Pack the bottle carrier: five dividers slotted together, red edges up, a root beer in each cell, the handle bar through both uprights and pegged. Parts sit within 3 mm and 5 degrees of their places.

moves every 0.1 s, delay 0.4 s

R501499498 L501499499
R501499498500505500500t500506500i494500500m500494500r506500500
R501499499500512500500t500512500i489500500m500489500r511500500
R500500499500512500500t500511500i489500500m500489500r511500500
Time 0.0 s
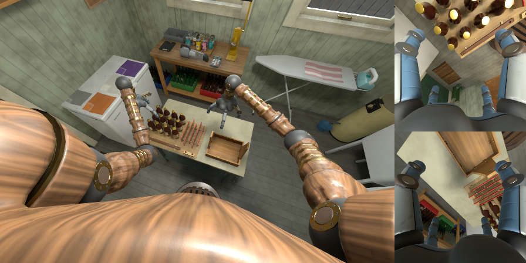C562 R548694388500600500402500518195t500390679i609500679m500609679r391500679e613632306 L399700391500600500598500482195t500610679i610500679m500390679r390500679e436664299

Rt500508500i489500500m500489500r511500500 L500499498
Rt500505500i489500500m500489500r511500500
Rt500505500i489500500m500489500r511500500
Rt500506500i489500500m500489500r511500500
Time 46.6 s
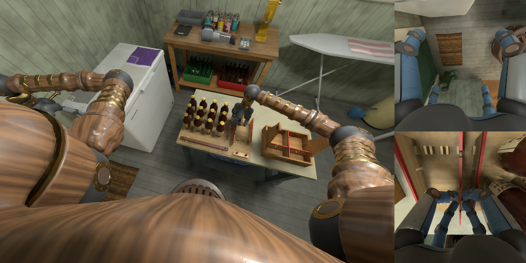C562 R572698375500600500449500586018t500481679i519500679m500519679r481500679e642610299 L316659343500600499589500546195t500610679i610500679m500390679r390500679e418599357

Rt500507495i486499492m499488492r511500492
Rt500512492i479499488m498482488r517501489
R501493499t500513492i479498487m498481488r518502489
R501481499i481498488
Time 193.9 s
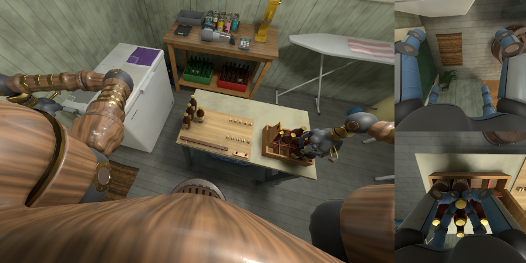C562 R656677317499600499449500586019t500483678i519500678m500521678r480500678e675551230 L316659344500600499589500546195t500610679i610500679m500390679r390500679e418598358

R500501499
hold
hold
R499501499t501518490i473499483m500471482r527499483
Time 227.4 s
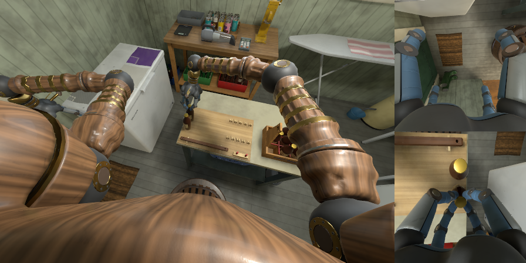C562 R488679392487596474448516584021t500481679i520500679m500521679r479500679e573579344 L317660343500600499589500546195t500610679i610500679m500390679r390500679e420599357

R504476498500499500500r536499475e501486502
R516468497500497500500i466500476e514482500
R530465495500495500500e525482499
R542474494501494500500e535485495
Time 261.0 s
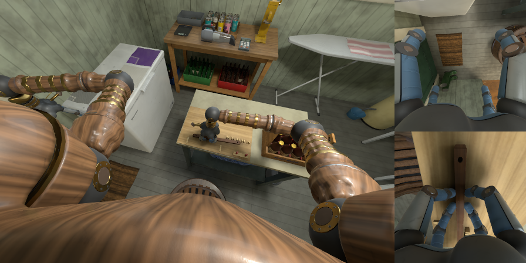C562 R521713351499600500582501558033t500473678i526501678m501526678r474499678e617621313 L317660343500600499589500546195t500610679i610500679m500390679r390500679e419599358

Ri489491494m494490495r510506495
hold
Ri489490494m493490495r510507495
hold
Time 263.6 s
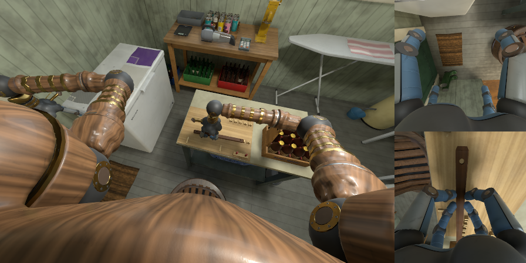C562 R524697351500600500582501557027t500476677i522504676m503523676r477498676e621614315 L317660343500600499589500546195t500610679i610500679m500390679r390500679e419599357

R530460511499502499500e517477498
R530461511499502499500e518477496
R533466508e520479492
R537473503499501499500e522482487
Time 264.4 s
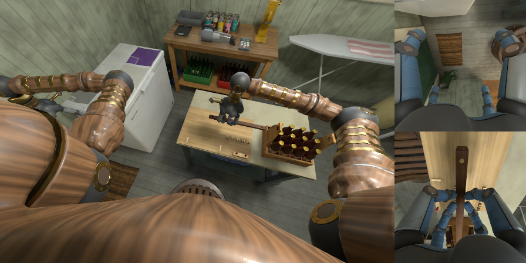C562 R550666360501600499584500554027t500476677i522504676m503523676r477498676e641595309 L317661343500600499589500546195t500610679i610500679m500390679r390500679e419599357

hold
hold
hold
Rt501510495r511511494
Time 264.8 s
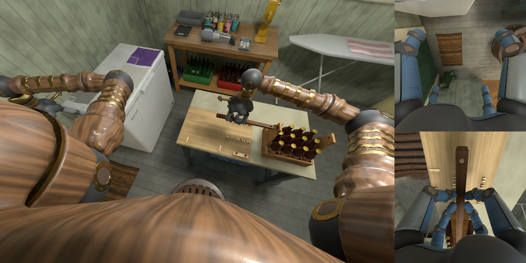C562 R557664359501600498585500553027t500476677i522504676m503523676r477498676e645594305 L316660343500600499589500546195t500610679i610500679m500390679r390500679e418599357

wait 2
R505499498501500500500
R509498497t501510495
R511498495t501510495
R512499495t501510495
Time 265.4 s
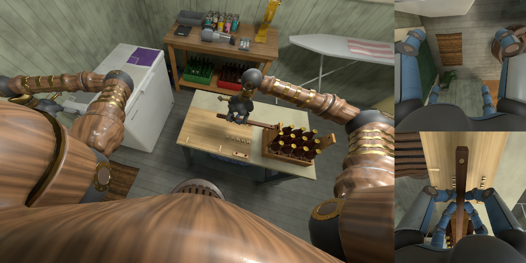C562 R557664359501600498585500553027t500476677i522504676m503523676r477498676e645594305 L316660343500600499589500546195t500610679i610500679m500390679r390500679e419599357

R515500495t501510495
R519499494t501510495
R526499492t501510495e515495482
R533499490t501510495e519493476
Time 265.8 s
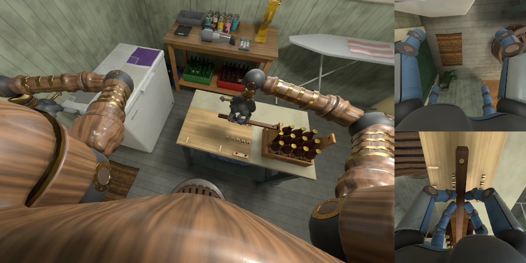C562 R561664358501600499585500553027t500476677i522504676m503523676r477498676e648593301 L316660343500600499589500546195t500610679i610500679m500390679r390500679e419599357

R537499489t501510495e519496472
R538499489t501510495e518496471
R538499489t501510495e517495471
R538499489t501510495e515494472
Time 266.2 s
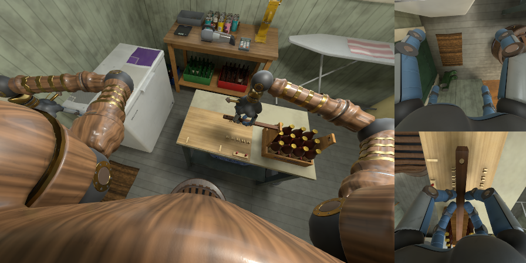C562 R569664356501600499585500553027t500476677i522504676m503523676r477498676e653593295 L316661343500600499589500546195t500610679i610500679m500390679r390500679e419599357

R537500489t502510495e514494472
R536500489t502510495e512494474
R531499491t502510495e510495478
R525499493t502510495e507496483
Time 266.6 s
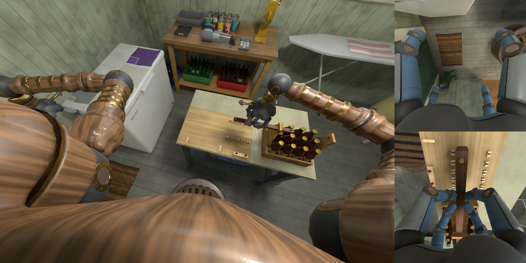C562 R587664352501600499585500553027t500476677i522504676m503523676r477498676e663590278 L316660343500600499589500546195t500610679i610500679m500390679r390500679e418599357

R516499495t502510495e503497492
R507499497t502510495
Rt502510495
R500499499t502510495
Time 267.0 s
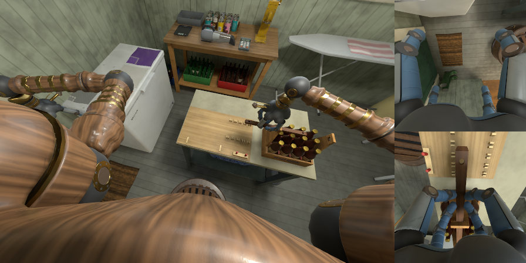C562 R602664348501600499585500553027t500476677i522504676m503523676r477498676e668587267 L316660343500600499589500546195t500610679i610500679m500390679r390500679e418599358

Rt502510495
Rt502510495
Rt502510495
Rt502510495
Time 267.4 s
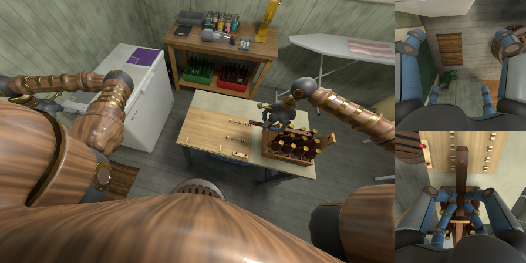C562 R605664347501600499585500553027t500476677i522504676m503523676r477498676e668587266 L316660343500600499589500546195t500610679i610500679m500390679r390500679e418599358

Rt502510495
Rt502510495
R499500498t502510495
Rt502510495
R500499499t502510495
Rt502510495m488489494
Rt501505497i494496497m496494497r506504497
Rt500499500i499500500m501500500r501500500
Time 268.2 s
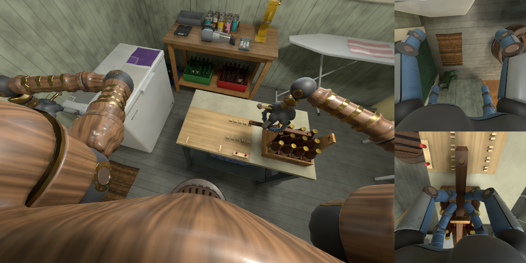C562 R604664347501600499585500553027t500476677i522504676m503523676r477498676e668587266 L316660343500600499589500546195t500610679i610500679m500390679r390500679e418599358

Ri501500500m500501500r499500500
Rt500498500i502499500m499502500r498501500
Rt500498500i502498500m499502500r497501500
Rt500497500i503498500m499503500r497501500
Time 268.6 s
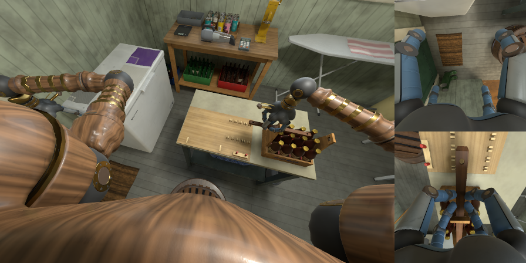C562 R605664347501600499585500553028t500475677i523505677m504523676r476497677e668587266 L316660343500600499589500546195t500610679i610500679m500390679r390500679e418599358

Rt500493501i508497501m498508501r492502501
Rt500493501i510496501m497507501
Ri507497502m498506502r494502502
hold
Rm499502501
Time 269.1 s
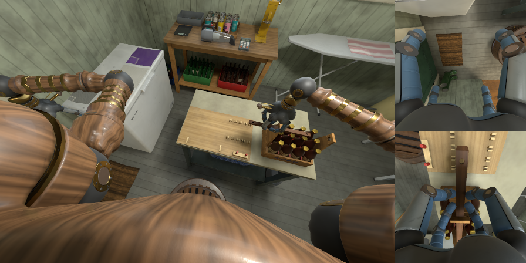C562 R605664347501600499585500553035t500472677i526504677m503527677r473498677e668587266 L316660343500600499589500546195t500610679i610500679m500390679r390500679e418599358

hold
hold
R500498499
R501492499t500500501
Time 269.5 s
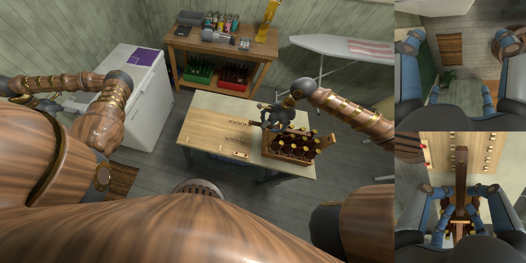C562 R605664347501600499585500553049t500466678i534501679m500534679r466500679e668587266 L316660343500600499589500546195t500610679i610500679m500390679r390500679e418599358

R501482498
R510476496500500501500
R525473493e508483483
R538479488500501500500e510483473
R546490486e509490467
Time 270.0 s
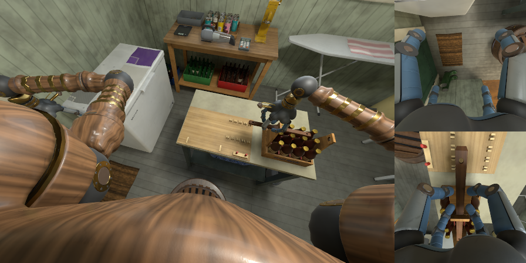C562 R605660347501600499585500553049t500465679i534501679m500534679r466500679e669585266 L316660343500600499589500546195t500610679i610500679m500390679r390500679e418599358

R548502486501501501500e506496466
R545509487501502501500
R534514490
R516517495
